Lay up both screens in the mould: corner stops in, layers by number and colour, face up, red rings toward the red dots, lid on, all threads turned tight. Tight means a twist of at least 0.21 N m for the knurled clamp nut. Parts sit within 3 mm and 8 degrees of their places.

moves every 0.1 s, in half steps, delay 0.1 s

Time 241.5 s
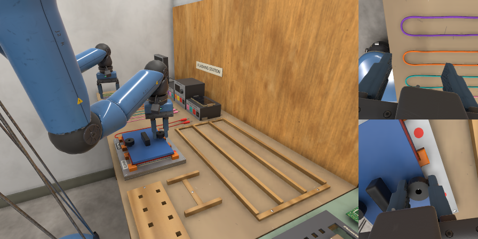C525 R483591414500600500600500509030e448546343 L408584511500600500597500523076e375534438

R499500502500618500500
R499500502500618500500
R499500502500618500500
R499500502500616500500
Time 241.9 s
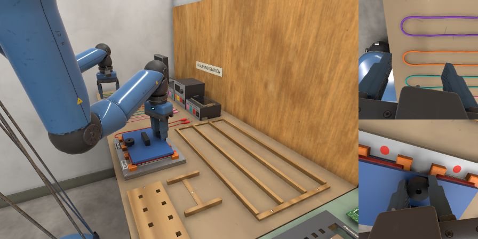C525 R483591414500600500569500427030e448546343 L408584511500600500597500523076e375534438

R502500501500616500500
R502500501500618500500
R500500500500618500500
R500500500500618500500
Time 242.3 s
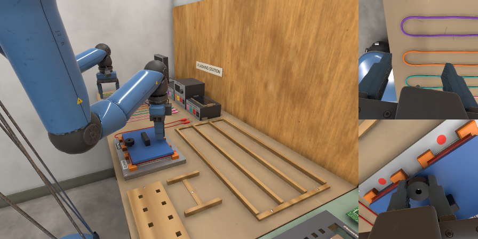C525 R483591414500600500487500401030e448546343 L408584511500600500597500523076e375534438

R500500500500618500500
R500500500500618500500
R500500500500618500500
R500500500500618500500
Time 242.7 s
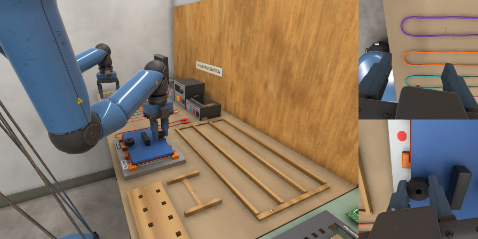C525 R483591414500600500414500449030e448546343 L408584511500600500597500523076e375534438

R500500500500610500510
R500500500500568500509
R500500500500524500500
hold
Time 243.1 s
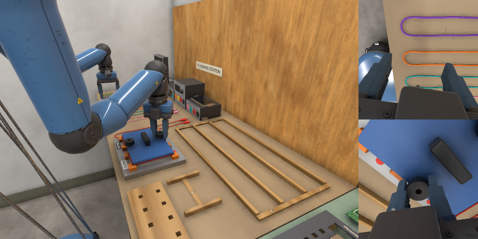C525 R483591414500600500402500520030e448546343 L408584511500600500597500523076e375534438

hold
hold
R500498500500492500500
R500498500500450500500
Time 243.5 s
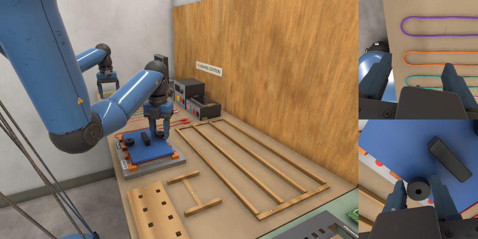C525 R483591414500600500402500522039e449546343 L408584511500600500597500523076e375534438

R500500500500406500500
R500500500500386500500
R498500499500382500500
R498498499500382500500
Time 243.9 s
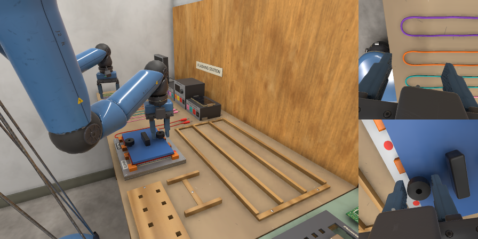C525 R483591414500600500407500463039e449546343 L408584511500600500597500523076e375534438

R500498500500382500500
R500500500500382500500
R500500500500382500500
R501500498500382500500
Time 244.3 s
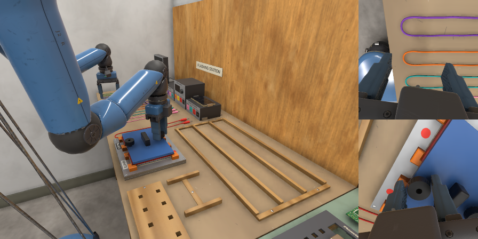C525 R483591414500600500471500404039e448546343 L408584511500600500597500523076e375534438

R501500498500382500500
R500500500500382500500
R500498500498382499500
R500498500498384499500
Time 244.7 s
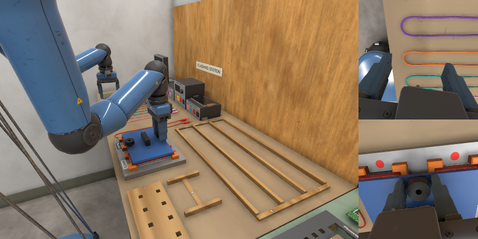C525 R483591414500600500557500418039e448546343 L408584511500600500597500523076e375534438

R500500500500384500500
R500500500500382500500
R500500500500382500500
R500500500500382500500
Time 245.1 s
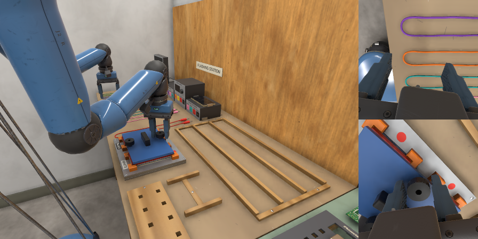C525 R483591414500600500600500493039e448546343 L408584511500600500597500523076e375534438

R500500500500382500500
R500498500500382500500
R500498500500382500500
R500500500500384500500
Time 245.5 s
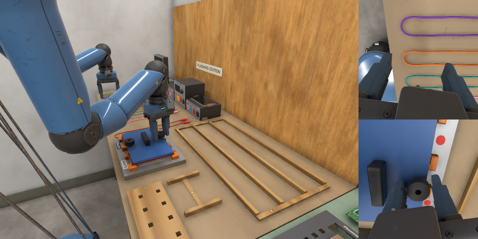C525 R483591414500600500567500574039e449546343 L408584511500600500597500523076e375534438

R500500500500384500500
R500500500500382500500
R498500499500390500500
R498498499500432500500
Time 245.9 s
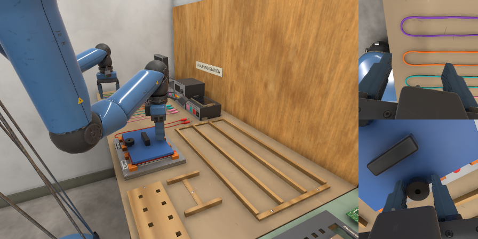C525 R483591414500600500484500599039e449546343 L408584511500600500597500523076e375534438

R501498498500476500500
hold
R500500500
R500500500500502500479
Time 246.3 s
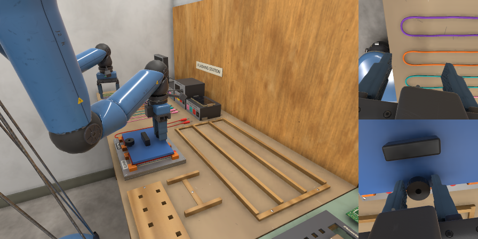C525 R483591414500600500455500589039e449546343 L408584511500600500597500523076e375534438

hold
hold
hold
hold
hold
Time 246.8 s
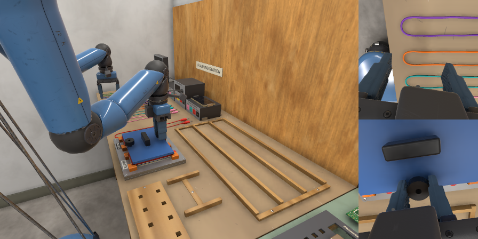C525 R483591414500600500456500590031e449546343 L408584511500600500597500523076e375534438

R500500500501508498500
R500500500501550498500
R498500499500594500500
R498500499500612500500
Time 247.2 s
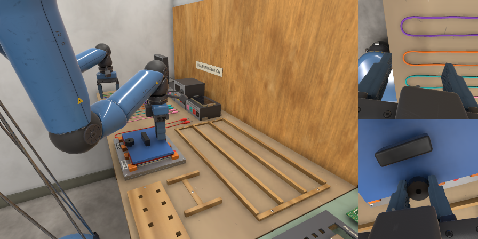C525 R483591414500600500481500598031e449546343 L408584511500600500597500523076e375534438

R499500502500616500500
R499500502500618500500
R499500502500618500500
R499500502500618500500
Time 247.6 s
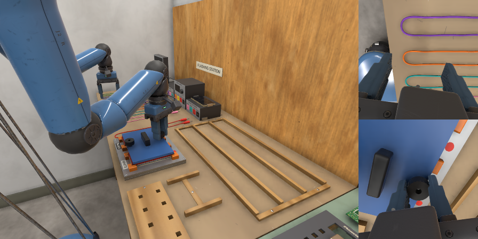C525 R483591414500600500564500577031e449546343 L408584511500600500597500523076e375534438

R499500502500618500500
R499500502500618500500
R499500502500618500500
R499500502500618500500
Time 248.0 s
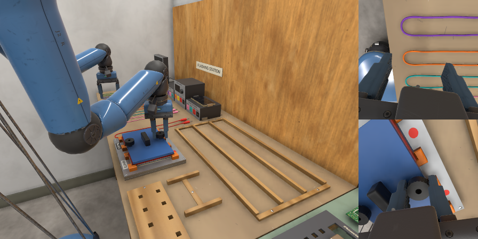C525 R483591414500600500600500497031e448546343 L408584511500600500597500523076e375534438

R499500502500618500500
R501500503500618500500
R501500503500616500500
R501500503500616500500
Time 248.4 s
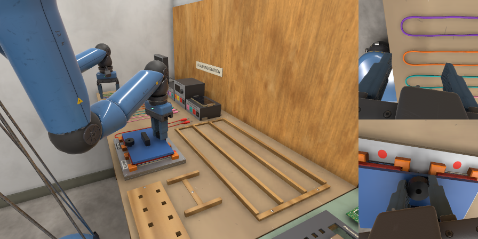C525 R483591414500600500560500420031e448546343 L408584511500600500597500523076e375534438

R501500503500618500500
R502500501500618500500
R502500501500618500500
R502500501500618500500
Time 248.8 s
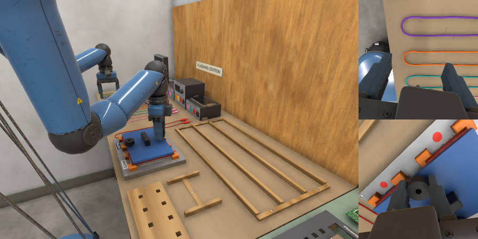C525 R483591414500600500487500401031e448546343 L408584511500600500597500523076e375534438

R502500501500612500500
R500500500500586500500
R500500500500556500500
R500500500500542500500
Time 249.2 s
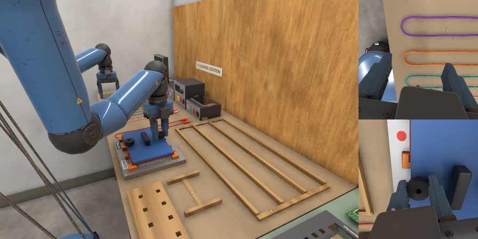C525 R483591414500600500417500444031e448546343 L408584511500600500597500523076e375534438

R500500500500538500500
R500500500500538500500
R500500500500544500500
R500500500500572500500
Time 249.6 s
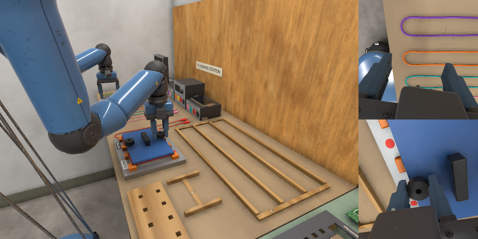C525 R483591414500600500404500472031e448546343 L408584511500600500597500523076e375534438

R500500500500594500510
R500500500500564500508
R500500500500522500500
hold
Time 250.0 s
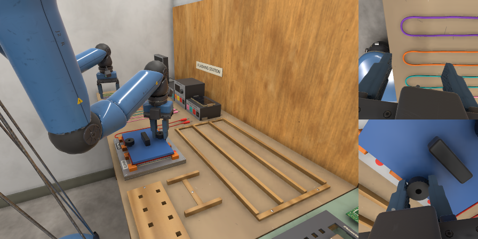C525 R483591414500600500402500520031e448546343 L408584511500600500597500523076e375534438

hold
hold
R500500500500492500500
R500500500500450500500
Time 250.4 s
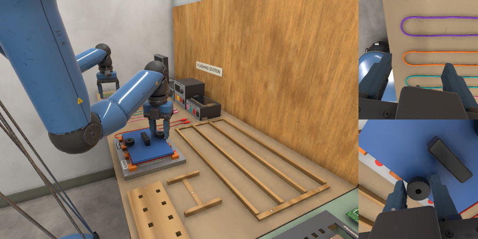C525 R483591414500600500402500521039e448546343 L408584511500600500597500523076e375534438

R500498500500406500500
R500498500500388500500
R500500500500384500500
R501500498500382500500
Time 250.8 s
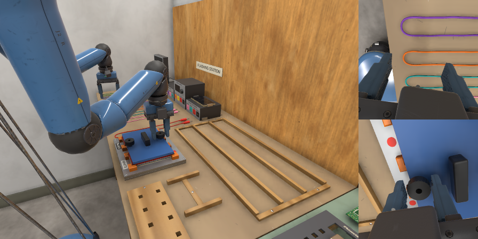C525 R483591414500600500412500453039e448546343 L408584511500600500597500523076e375534438

R499500497500382500500
R498500499500384500500
R500498500500388500500
R500498500498416499500
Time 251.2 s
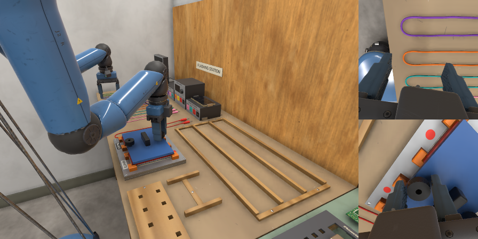C525 R483591414500600500481500402039e448546343 L408584511500600500597500523076e375534438

R500500500500446500500
R500500500500458500500
R500500500500462500500
R500500500500462500500
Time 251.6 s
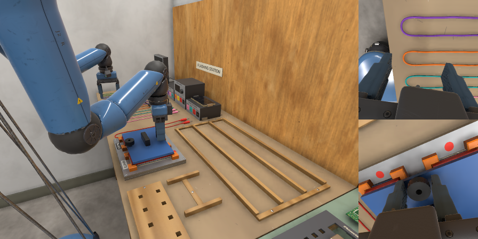C525 R483591414500600500524500403039e448546343 L408584511500600500597500523076e375534438

R500500500500456500500
R500498500500430500500
R500498500500400500500
R500500500500386500500
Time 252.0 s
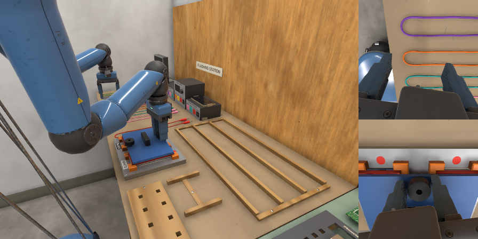C525 R483591414500600500557500418039e448546343 L408584511500600500597500523076e375534438

R500500500500382500500
R500500500500382500500
R500500500500384500500
R500500500500384500500
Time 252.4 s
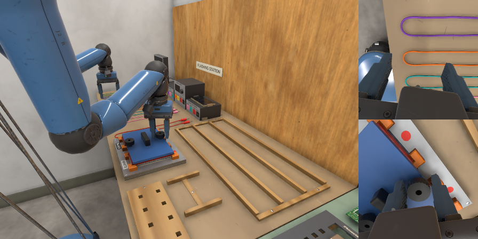C525 R483591414500600500600500503039e449546343 L408584511500600500597500523076e375534438

R500498500500382500500
R499498497500382500500
R499500497501384498500
R500500500501384498500
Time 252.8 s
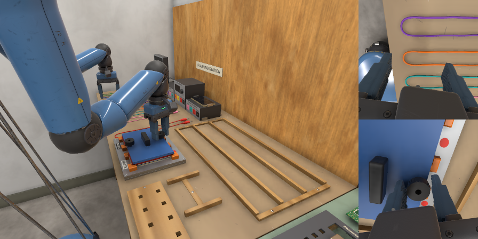C525 R483591414500600500560500580039e449546343 L408584511500600500597500523076e375534438

R500500500500382500500
R500500500500382500500
R500500500500382500500
R500498500500382500500
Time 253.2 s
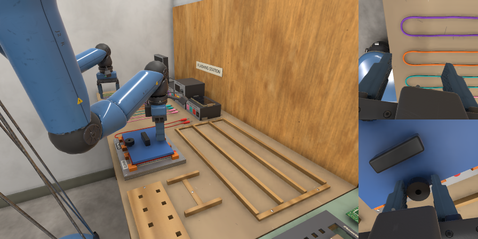C525 R483591414500600500475500597039e448546343 L408584511500600500597500523076e375534438

R500498500500392500500
R500500500500434500500
R500500500500476500500
hold
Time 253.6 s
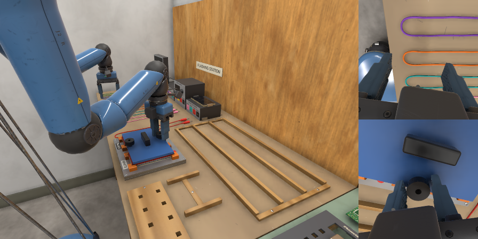C525 R483591414500600500423500563039e448546343 L408584511500600500597500523076e375534438

hold
R500500500500502500480
hold
hold
hold
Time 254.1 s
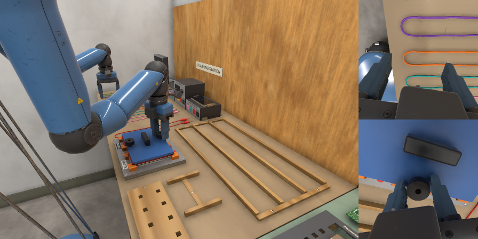C525 R483591414500600500422500563031e449546343 L408584511500600500597500523076e375534438

R498498499500508500500
R498498499500548500500
R498498499500592500500
R498498499500612500500
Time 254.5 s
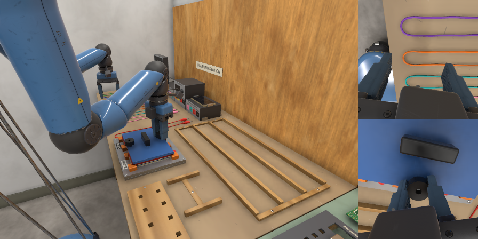C525 R483591414500600500433500574029e449546343 L408584511500600500597500523076e375534438

R498498499500616500500
R498498499500616500500
R497498501500616500500
R497498501500616500500
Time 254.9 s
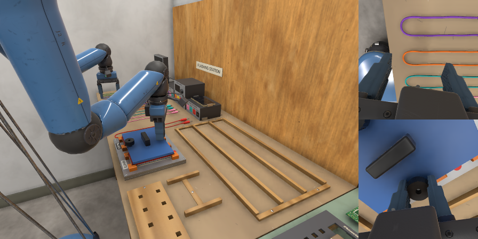C525 R483591414500600500503500600029e448546343 L408584511500600500597500523076e375534438

R499498502500616500500
R499498502500616500500
R499498502500616500500
R499498502500616500500
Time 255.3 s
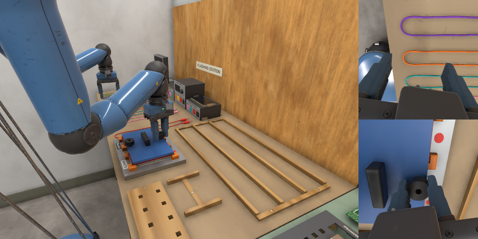C525 R483591414500600500585500552029e448546343 L408584511500600500597500523076e375534438

R499498502500616500500
R499498502500616500500
R499498502500616500500
R501498503500616500500
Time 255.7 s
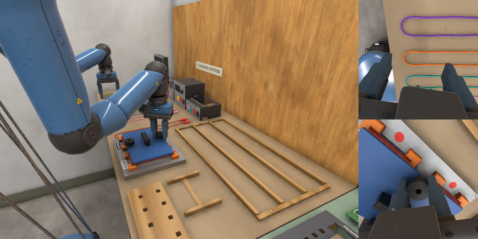C525 R483591414500600500594500467029e448546343 L408584511500600500597500523076e375534438

R501498503500612500500
R501498503500588500500
R501498503500564500500
R501498503500552500500
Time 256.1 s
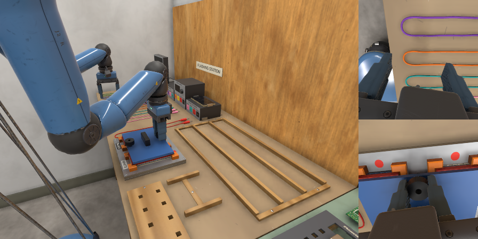C525 R483591414500600500548500412029e448546343 L408584511500600500597500523076e375534438

R502498501500550500500
R502498501500550500500
R502498501500550500500
R502498501500550500500
